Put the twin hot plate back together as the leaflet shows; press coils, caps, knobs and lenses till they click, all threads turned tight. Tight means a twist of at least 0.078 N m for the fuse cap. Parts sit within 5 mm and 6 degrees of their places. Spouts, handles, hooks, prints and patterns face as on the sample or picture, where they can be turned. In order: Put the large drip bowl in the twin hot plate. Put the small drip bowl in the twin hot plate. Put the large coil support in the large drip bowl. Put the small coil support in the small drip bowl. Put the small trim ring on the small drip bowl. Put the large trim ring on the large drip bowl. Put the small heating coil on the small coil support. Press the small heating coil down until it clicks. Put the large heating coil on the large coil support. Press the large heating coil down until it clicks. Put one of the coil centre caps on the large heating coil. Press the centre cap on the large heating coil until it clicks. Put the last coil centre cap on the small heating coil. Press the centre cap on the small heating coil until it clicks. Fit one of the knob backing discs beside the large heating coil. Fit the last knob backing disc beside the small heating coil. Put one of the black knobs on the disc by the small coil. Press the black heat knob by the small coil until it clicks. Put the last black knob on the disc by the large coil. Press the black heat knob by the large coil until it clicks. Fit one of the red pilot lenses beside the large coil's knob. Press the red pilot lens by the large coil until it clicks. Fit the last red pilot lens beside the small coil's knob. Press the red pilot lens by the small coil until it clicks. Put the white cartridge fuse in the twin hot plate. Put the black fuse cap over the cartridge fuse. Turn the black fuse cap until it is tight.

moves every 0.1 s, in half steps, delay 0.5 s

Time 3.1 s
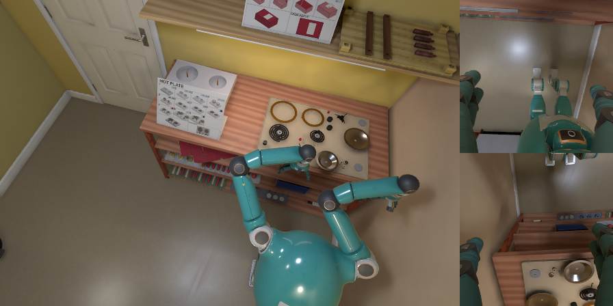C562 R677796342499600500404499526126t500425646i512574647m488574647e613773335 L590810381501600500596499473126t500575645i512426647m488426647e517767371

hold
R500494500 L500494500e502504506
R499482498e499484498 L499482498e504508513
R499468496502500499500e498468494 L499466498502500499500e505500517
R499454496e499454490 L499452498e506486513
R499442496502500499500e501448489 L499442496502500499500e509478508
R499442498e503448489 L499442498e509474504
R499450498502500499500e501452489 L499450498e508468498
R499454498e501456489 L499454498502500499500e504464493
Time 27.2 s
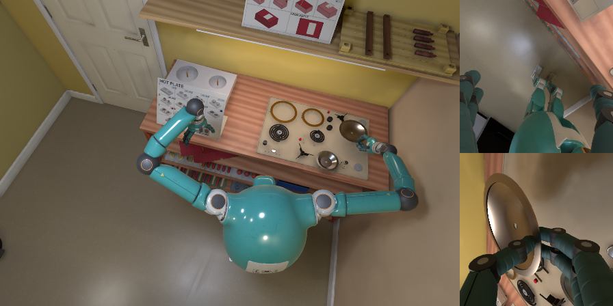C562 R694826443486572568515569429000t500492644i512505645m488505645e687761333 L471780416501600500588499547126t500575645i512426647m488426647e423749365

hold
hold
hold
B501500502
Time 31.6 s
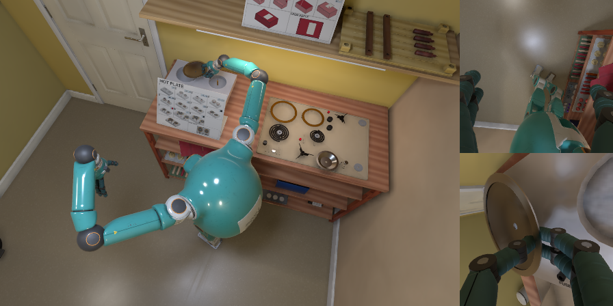C562 R462826567445577534565564460000t500492644i512505645m488506646e544759492 L373780361500600501519499598126t500575645i512426647m488426647e384749291

hold
hold
hold
R500500500
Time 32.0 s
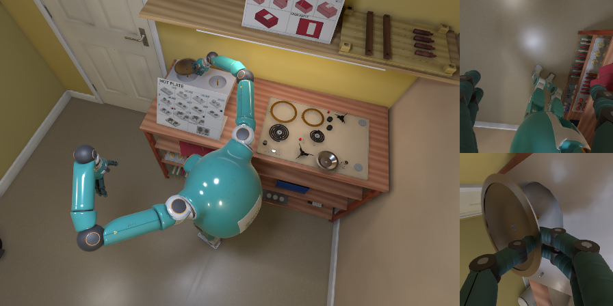C562 R449829572447578534566563459000t500492644i512506646m488506646e527763496 L373780361500600501519499598126t500575645i512426647m488426647e384749291

R497504500500502500500
R493506498497502500500
R493508498
R499510498
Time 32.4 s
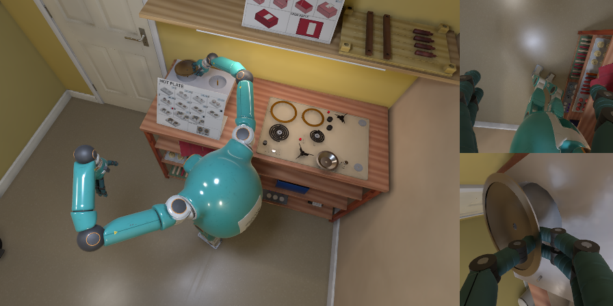C562 R449831572447578534566563459000t500492644i512506646m488506646e526765496 L373780361500600501519499598126t500575645i512426647m488426647e384749291

R502510499
R502510499
R500512500
R500512500
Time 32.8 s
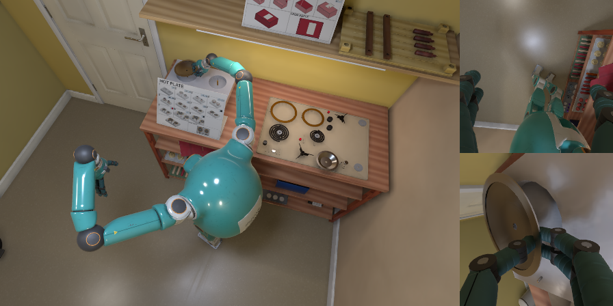C562 R448832572448578534566562457000t500492644i512506646m488506646e525765496 L373780361500600501519499598126t500575645i512426647m488426647e384749291

R500510500
R500510500
R500510500
R500510500
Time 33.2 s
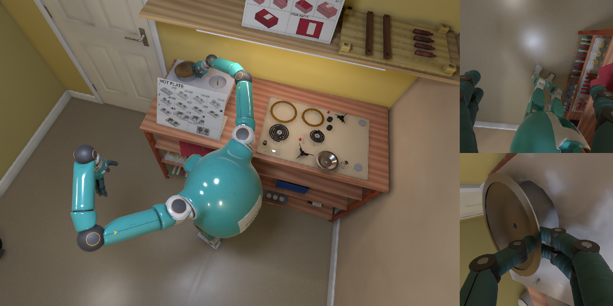C562 R449834572448578534566562457000t500492644i512506646m488506646e524766497 L374780361500600501519499598126t500575645i512426647m488426647e384749291

R500510500
R500512500
R500512500
R500510500
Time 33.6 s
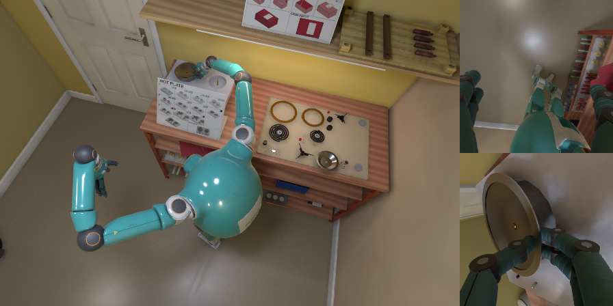C562 R448837572448578534566562457000t500492644i512506646m488506646e524768497 L373780361500600501519499598126t500575645i512426647m488426647e384749291

R500510500
R500510500
R500510500
R500510500
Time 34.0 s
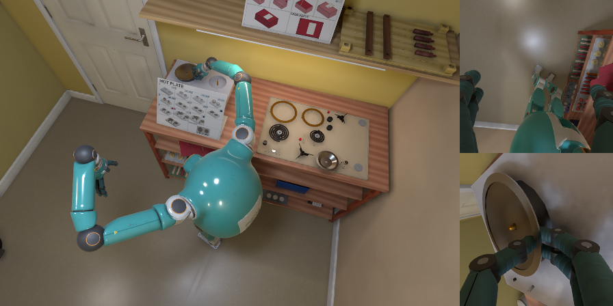C562 R448840572448578534566562457000t500492644i512506646m488506646e524769497 L373780361500600501519499598126t500575645i512426647m488426647e384749291

R500512500
R500500500
hold
R500500500
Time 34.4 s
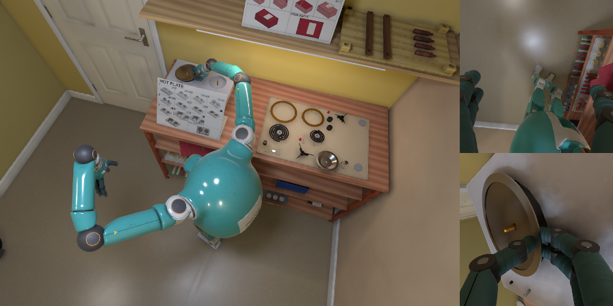C562 R448842572448578534566562457000t500492644i512506646m488506646e523770497 L373780361500600501519499598126t500575645i512426647m488426647e384749291

hold
hold
hold
R503498500t500522487i500487495m500486494
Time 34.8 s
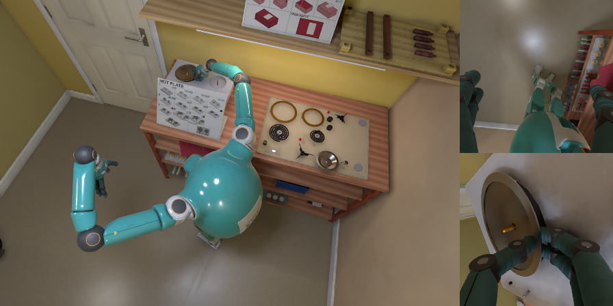C562 R448842572448578534566562457000t500492644i512506646m488505646e523771497 L373780361500600501519499598126t500575645i512426647m488426647e384749291

R503496500t500508496i500496498m500495498
R500494500t500499500i500501500m500501500
R498492501t500498500i500502500m500502500
R500494500t500497500i500503500m500503500
R500494500t500497500i500504500m500504500
Rt500493500i500508500m500509500
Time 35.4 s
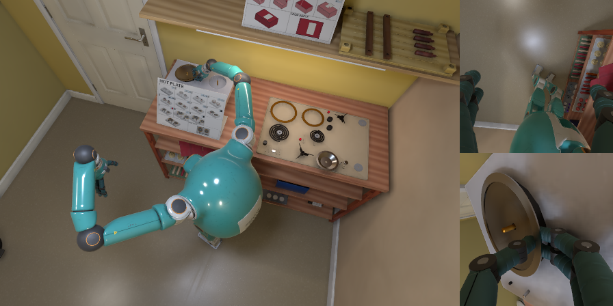C562 R449842572448578534566562457000t500492644i512506646m488505646e523771497 L373780361500600501519499598126t500575645i512426647m488426647e384749291

Rt500495500i500508500m500507500
Rt500496500i500507500
Ri500505500
Ri500502500
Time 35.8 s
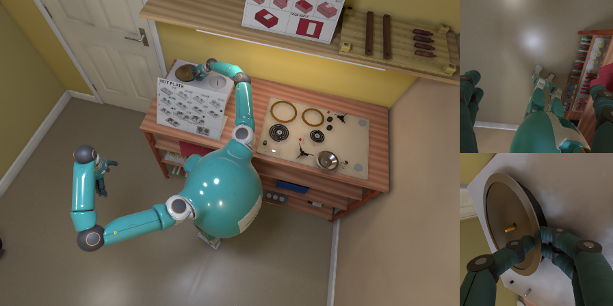C562 R449841572447578534565562457002t500489645i512508646m488508646e524770497 L373780361500600501519499598126t500575645i512426647m488426647e384749291

hold
R502500499497500497500
R505500496494500489500i500500501
R508500494490500485500
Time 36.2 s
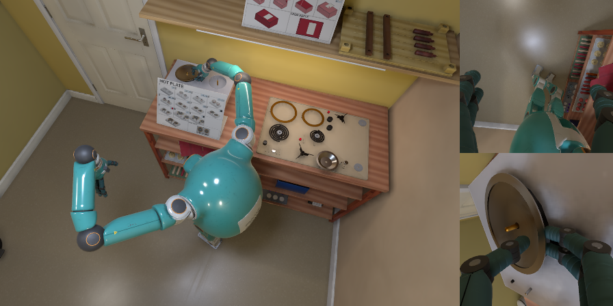C562 R449841572447578534565563457016t500483645i512517646m488516646e524770497 L373780361500600501519499598126t500575645i512426647m488426647e384749291

R509500492489500483500
R511500494490500485500
R511500494491500486500i500499500
R511496494491500486500
R509488492491500486500
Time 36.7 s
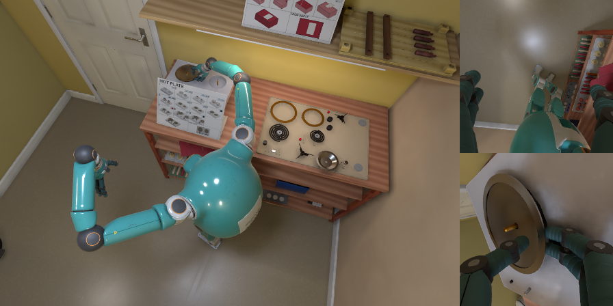C562 R449841572450580532568559456017t500483645i512518646m488517646e522770497 L373780361500600501519499598126t500575645i512426647m488426647e384749291

R509474495489500483500
R507458496484500477500
R502460496486500480500
R499480496494500489500
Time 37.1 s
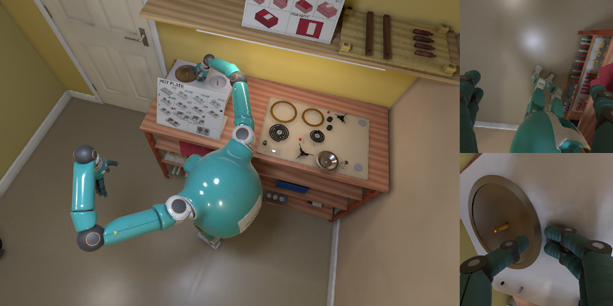C562 R452841570459588526574548452017t500483645i512518647m488517646e518769497 L373780361500600501519499598126t500575645i512426647m488426647e384749291

hold
hold
hold
hold
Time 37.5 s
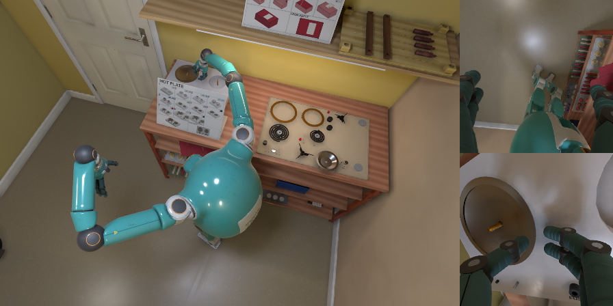C562 R454836569471594518579534449017t500483645i512517647m488517646e510769496 L374780361500600501519499598126t500575645i512426647m488426647e384749291

hold
R497500500
hold
hold
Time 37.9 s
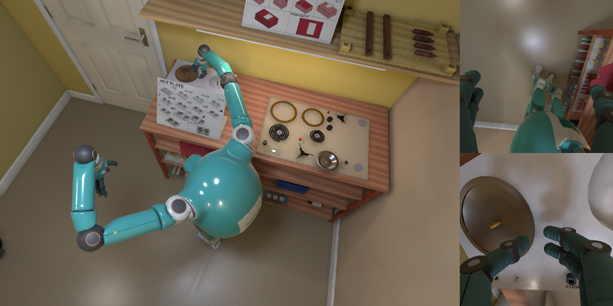C562 R454834568476596515581528448017t500483645i512517647m488517646e506770495 L374780361500600501519499598126t500575645i512426647m488426647e384749291

hold
Rt500495502i500504501m500504502
Rt500474505i500526504m500526505
Rt500443498i500554499m500554499
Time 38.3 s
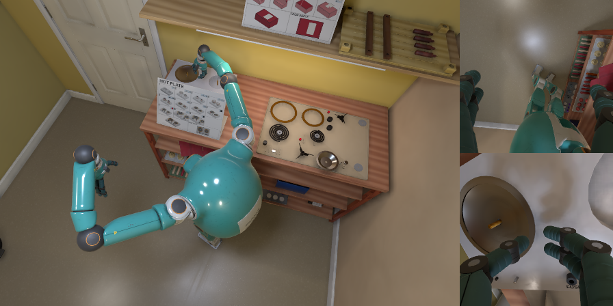C562 R454834568476596515581528448017t500483645i512517647m488517646e505770495 L373780361500600501519499598126t500575645i512426647m488426647e384749291

Rt500429484i500575484m500574484
Rt500442478i500557482
Rt500465480i500539480m500539480
Rt500484488m500518488
hold
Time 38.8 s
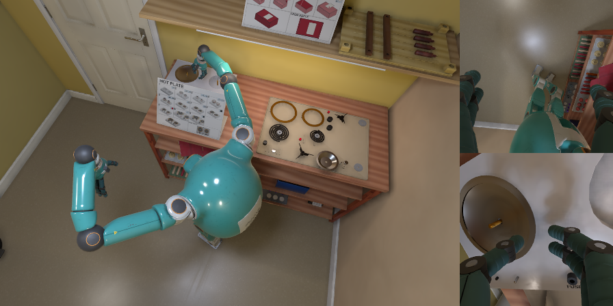C562 R454834568476596515581528448043t500469649i512529650m488529650e505770495 L373780361500600501519499598126t500575645i512426647m488426647e384749291

Rt500493493
Rt500499499i500499501m500499501
R507494499t500509508i500489507m500489507
R517484496499502498500t500511510i500487508m500487508
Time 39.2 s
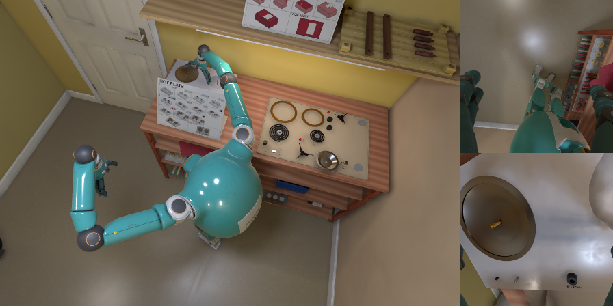C562 R454834568476596515581528448126t500407633i512597633m488597633e505770495 L373780361500600501519499598126t500575645i512426647m488426647e384749291

R545482489499504498500t500512509i500488507
R576492482499506498500t500506505i500491506m500490506
R600500477497506497500t500506504m500494504
R611502471497508497500t500499500i500499500m500499501
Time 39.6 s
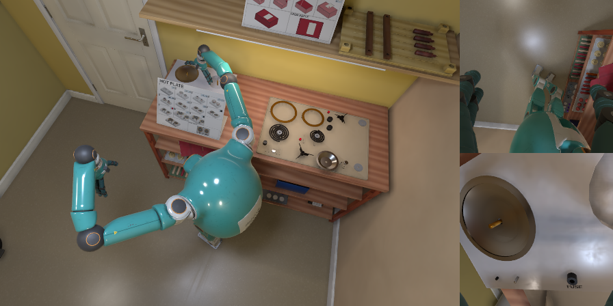C562 R454834568476596515581528448126t500399627i512601630m488601629e505770495 L373780361500600501519499598126t500575645i512426647m488426647e384749291

R615502470495510497500t500505503i500496502m500497502
R617502469495512497500t500501501i500499501m500499501
R615500470495512494500t500506503i500495503m500495502
R615500470495512494500t500501500i500500501m500499500
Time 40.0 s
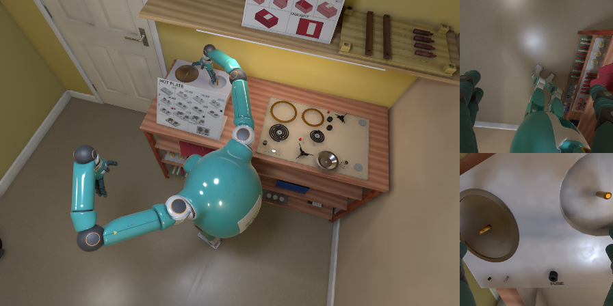C562 R466831566478596515579527446126t500411637i512587638m488588638e517763496 L373780361500600501519499598126t500575645i512426647m488426647e384749291

R615502470493512495500
R615502470493514495500i500502499
R616500472493514495500t500499500m500501500
R616498472495514494500
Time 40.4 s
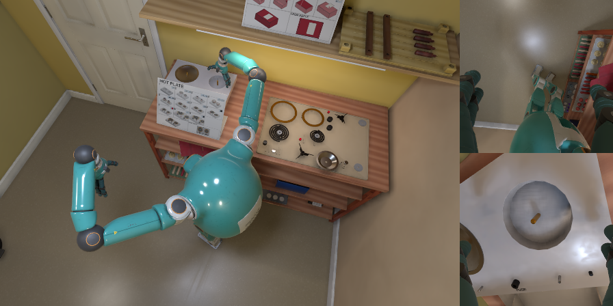C562 R491831559482597515575524439126t500414639i512584640m488585640e542757492 L373780361500600501519499598126t500575645i512426647m488426647e384749291

R615500470494514492500
R615500470492514494500
R616500472493514495500
R616500472493514495500
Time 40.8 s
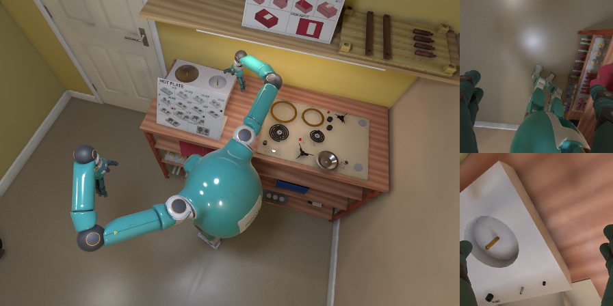C562 R516831553487598513570518431126t500415639i512584641m488584640e561758485 L373780361500600501519499598126t500575645i512426647m488426647e384749291

R615502470493514495500
R615500470493514495500e536512462
R614500471493514495500e530512465
R616500472493512495500e526510468
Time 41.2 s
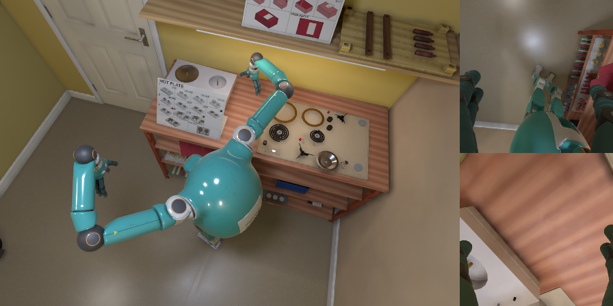C562 R542831547492599510563512423126t500415639i512585640m488584640e576761476 L373780361500600501519499598126t500575645i512426647m488426647e384749291

R616500472495512497500e521506472
R615500470495512497500e518504475
R612504470495510497500e513506484
R606510475496508498500e508508491
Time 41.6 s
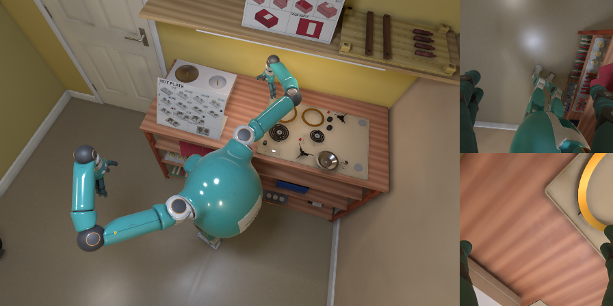C562 R567831541496600506555507417126t500415639i512585640m488584640e586764466 L373780361500600501519499598126t500575645i512426647m488426647e384749291

R586524479497506497500e505512496
R563540485
R536544491499502498500
R517538496
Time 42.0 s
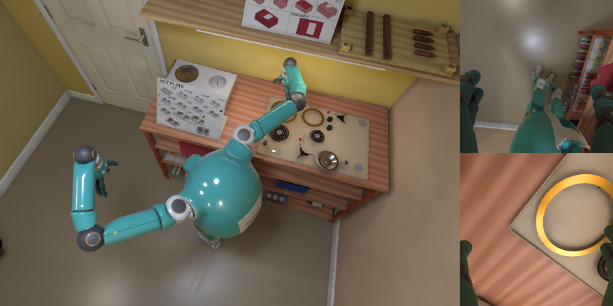C562 R593831535499600502547502412126t500415639i512585640m488584640e591766460 L374780361500600501519499598126t500575645i512426647m488426647e384749291

R507524499
hold
R500502500
hold
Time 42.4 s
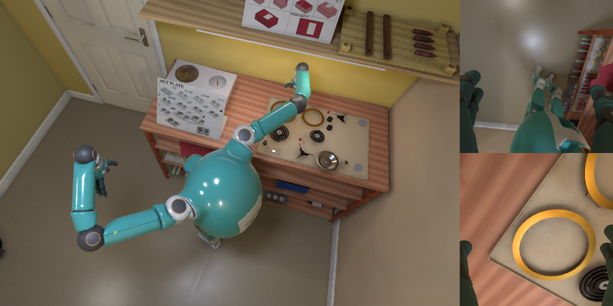C562 R610837531500600500544500410126t500415639i512585640m488584640e592768459 L373780361500600501519499598126t500575645i512426647m488426647e384749291

R500500500
B501501496
B504504486
B508507474
B511510462
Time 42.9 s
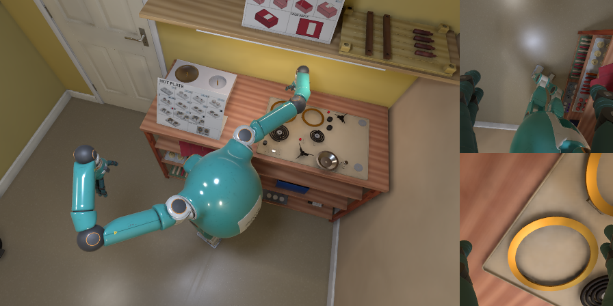C562 R611842531500600500543500410126t500415639i512585640m488584640e592770460 L373780361500600501519499598126t500575645i512426647m488426647e384749291

B514513451
B517515442
B520517434
B522518428
